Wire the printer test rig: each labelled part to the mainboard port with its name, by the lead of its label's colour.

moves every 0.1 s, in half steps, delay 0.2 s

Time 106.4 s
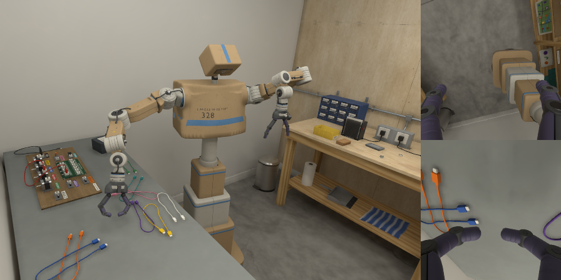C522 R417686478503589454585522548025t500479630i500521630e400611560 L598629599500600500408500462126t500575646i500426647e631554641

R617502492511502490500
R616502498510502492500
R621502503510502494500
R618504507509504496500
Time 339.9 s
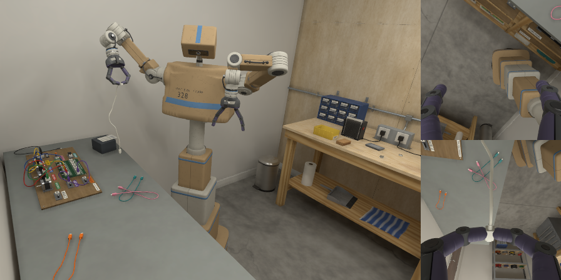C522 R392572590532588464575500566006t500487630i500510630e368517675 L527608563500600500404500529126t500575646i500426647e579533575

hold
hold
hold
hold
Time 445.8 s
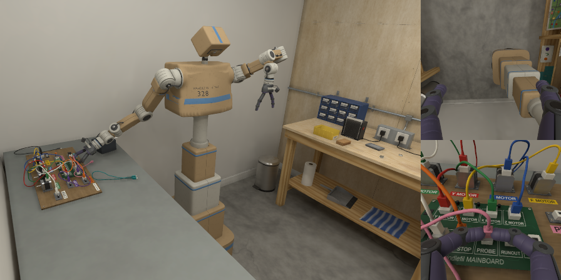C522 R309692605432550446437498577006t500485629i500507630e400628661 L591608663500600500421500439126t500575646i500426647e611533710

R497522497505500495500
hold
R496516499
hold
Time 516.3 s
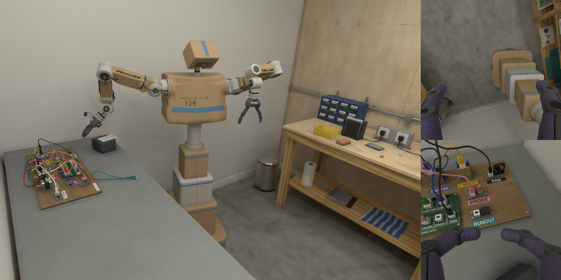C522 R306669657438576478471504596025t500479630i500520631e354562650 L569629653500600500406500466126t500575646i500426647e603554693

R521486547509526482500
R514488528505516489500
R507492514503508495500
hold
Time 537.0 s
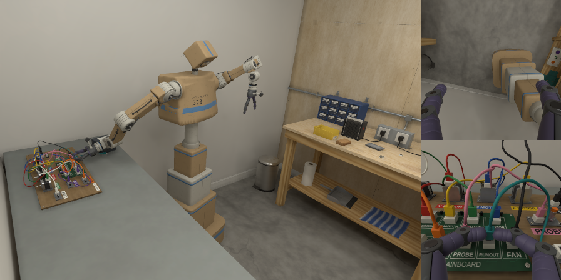C522 R304692612422529444441500581006t500487629i500510630e385627615 L577629717500600500440500420126t500575646i500426647e584554770

R494506499508500485500
R494508499510500486500
R494510499509500488500
R494510499507500489500
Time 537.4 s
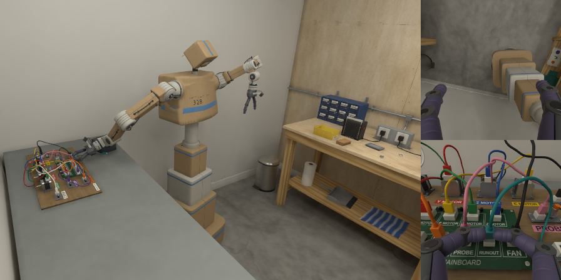C522 R304692612426539446441500581006t500487629i500510630e387626612 L577629718500600500440500420126t500575646i500426647e584554770

R494512499507500489500
R495514497504500491500
R493516496504502493500
R493518496e495496503
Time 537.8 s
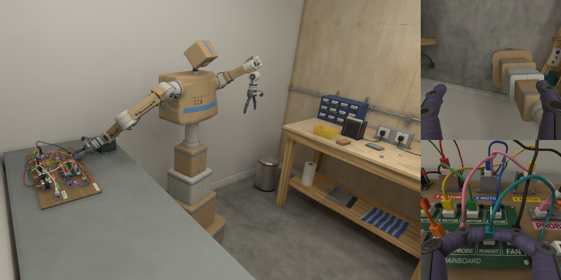C522 R304693612429546448441500581006t500487629i500510630e388625610 L577629718500600500440500420126t500575646i500426647e584554770

R493516496503500497500e493496504
R493516496
R493516496501500496500
hold
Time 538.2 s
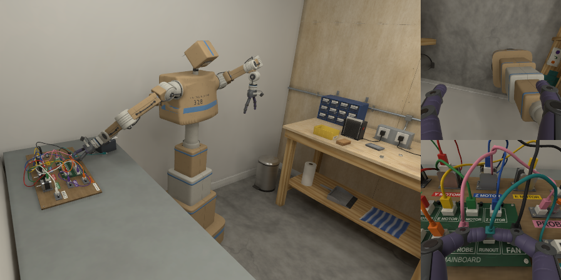C522 R304693612429549449441500581006t500487629i500510629e387624610 L577629718500600500440500420126t500575646i500426647e584554770

hold
hold
hold
R493516496
R493518496
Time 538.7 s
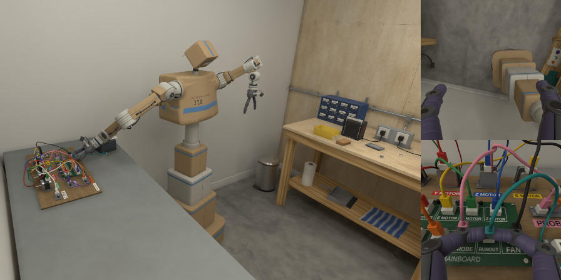C522 R304693612430549449441500581007t500486629i500510629e387624610 L577629718500600500440500420126t500575646i500426647e584554770

R493520496e494500507
R493522496e494498507
hold
hold
hold
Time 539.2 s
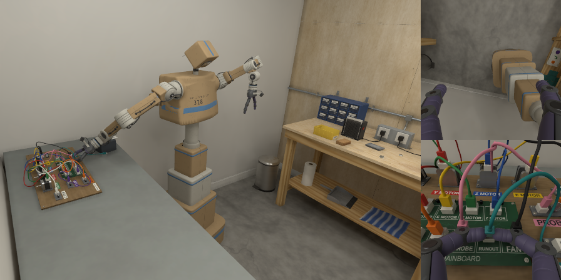C522 R304694612430549449441500581007t500486629i500510629e386623610 L577629718500600500440500420126t500575646i500426647e584554769

hold
R493508496497500503500
R495500497492500508500
R494490499490500514500
R496482499490500514500
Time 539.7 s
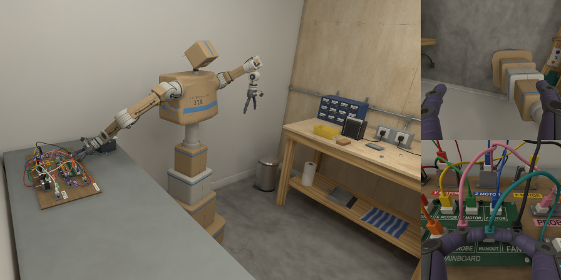C522 R304694612428547448441500581007t500486629i500510629e386623611 L577629718500600500440500420126t500575646i500426647e584554769

R498478500490500514500
R500476500488500516500
R501476502488500516500
R503476503490500514500
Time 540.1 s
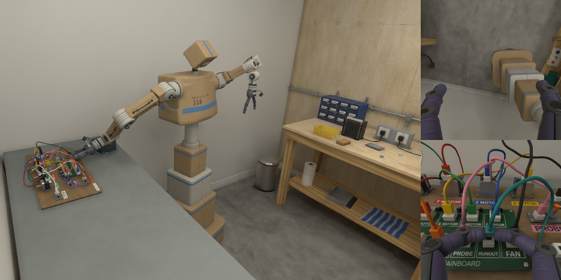C522 R304690612424535445441500581006t500487629i500510630e384623612 L576629717500600500440500420126t500575646i500426647e584554770

R501484502494500509500
hold
hold
hold
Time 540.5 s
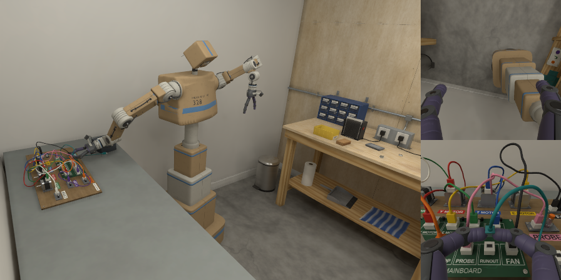C522 R304687612422528444441500581005t500487629i500509630e383622614 L576629717500600500440500420126t500575646i500426647e584554770

hold
hold
R501498504
Rt500516490i500475482
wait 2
R501502502506500491500
R500508502513500483500
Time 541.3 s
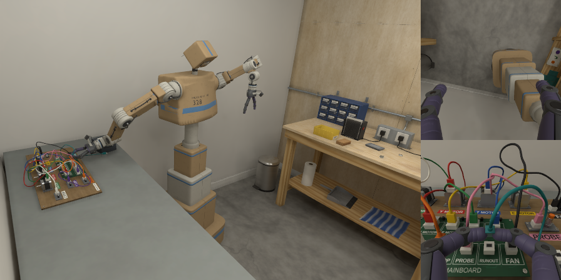C522 R304687612422528444441500581006t500487629i500510630e383623614 L576629717500600500440500420126t500575646i500426647e584554770

R498508501516500477500
R500506502516502477500
R500504502514502477500
R498506501514500479500e505490489
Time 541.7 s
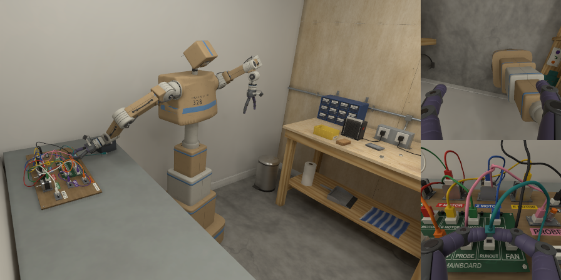C522 R304690612426542447442500581006t500487629i500510630e386621609 L576629717500600500440500420126t500575646i500426647e584554770

R500508502510500486500
R499506504
R500506502e495498505
R498504501e493496504
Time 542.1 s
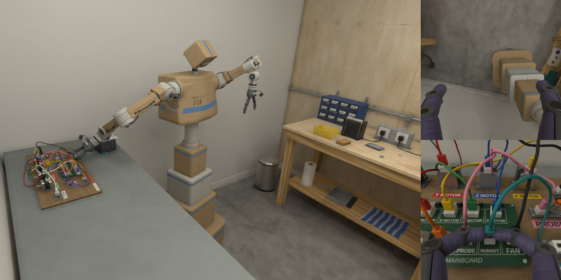C522 R304692612432554451442501582006t500487629i500510630e387620608 L576629717500600500440500420126t500575646i500426647e584554770

Re495496503
R500502502
R500502502
R500502502e495496503
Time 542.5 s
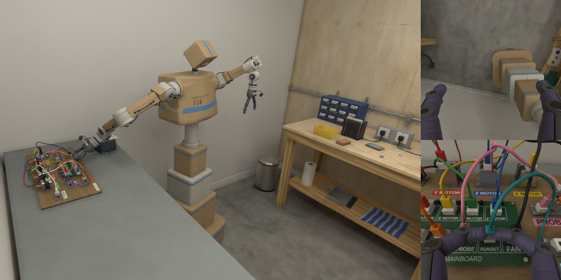C522 R304693612432554451442501581006t500487629i500510630e386619608 L577629717500600500440500420126t500575646i500426647e584554770

R500504502e495496503
hold
R500504502500500498500
R500506502
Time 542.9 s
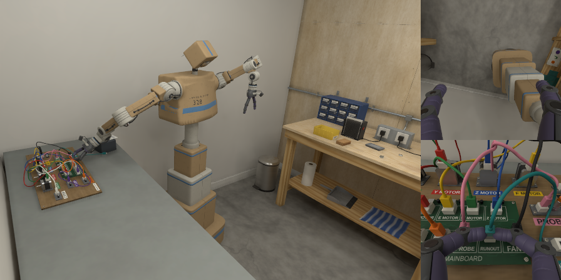C522 R304693612432554451442501581006t500487629i500510630e385619609 L577629717500600500440500420126t500575646i500426647e584554770

hold
hold
hold
R498504501503500495500
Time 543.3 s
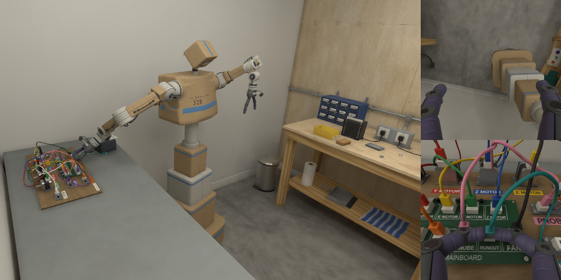C522 R304693612432554451442501581006t500487629i500510630e385619609 L577629717500600500440500420126t500575646i500426647e584554770

R496506499506500491500
R496508499507502487500e493492502
R496508499507502487500e491490504
hold
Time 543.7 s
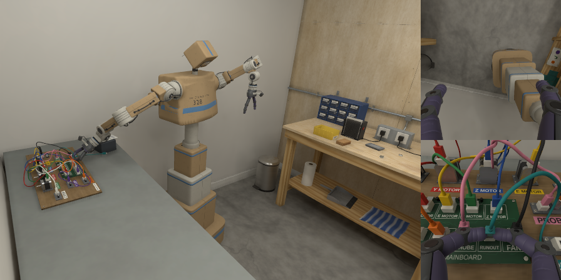C522 R304694612434558452442500581006t500487629i500510630e385618609 L577629717500600500440500420126t500575646i500426647e584554770

R496510499
hold
hold
hold
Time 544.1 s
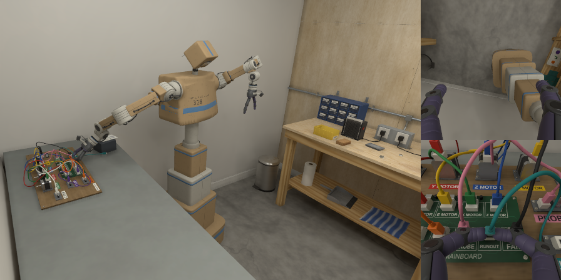C522 R304694612436562454442501581006t500487629i500510630e384617609 L577629718500600500440500420126t500575646i500426647e584554770

hold
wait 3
R494508499504500493500
R493506496507500487500
R493506496510500486500e490488506
